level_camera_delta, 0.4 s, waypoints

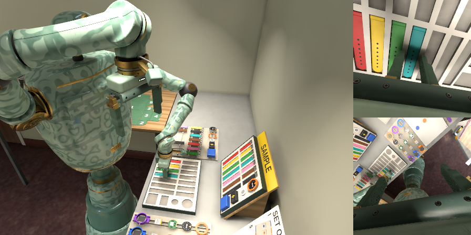R -89 302 458, 3 100 -2, -64 0 -77, 110. L -58 853 801, 0 100 0, -17 0 -99, 31. Base. Camera 885, 0 55 84, 100 1 0

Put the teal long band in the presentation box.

R500500500 L503482504500500500501 B500500500
